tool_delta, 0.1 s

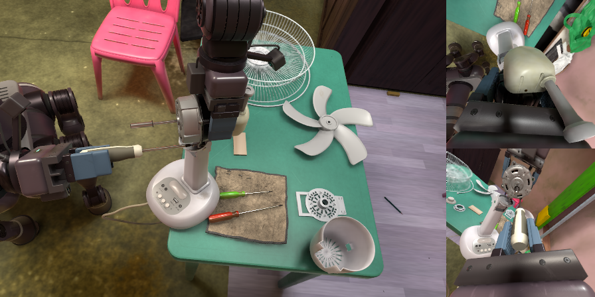R -148 420 217, 97 5 25, 21 -72 -66, 25. L 24 394 298, -4 97 -24, 25 -22 -94, 74. Camera 1447, 9 86 51, 99 -10 0

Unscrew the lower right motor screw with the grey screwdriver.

R503504504499500438475 L493501499500496501491
